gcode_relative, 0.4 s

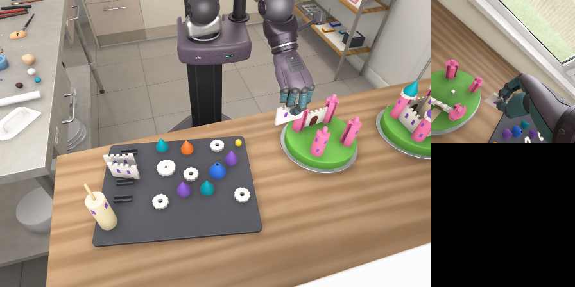R 610 188 186, 3 2 -100, 96 26 4, 1, tips 15 37 124, 24 53 126, 7 53 126, -10 42 56, -22 42 51. Camera 1131 -51 678, -65 5 -76, 9 100 -1

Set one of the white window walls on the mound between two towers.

G91 G1 X10.3 Y81.8 Z12.3 A0.2 B-0.3 C0.5 S0.0
